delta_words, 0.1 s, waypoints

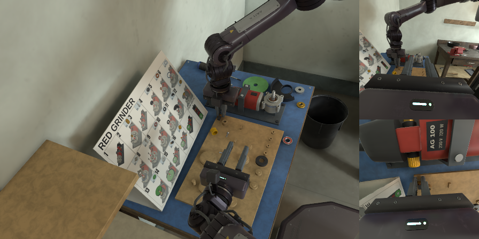R 50 868 776, 0 100 0, 90 0 -44, 9. L 71 685 481, 43 0 90, 90 0 -43, 30. Base. Camera 898, -9 75 66, 99 12 0

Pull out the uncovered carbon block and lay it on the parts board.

R right 1 down 8 tipaway 0 close 3 L right 0 tipaway 0 B500500500
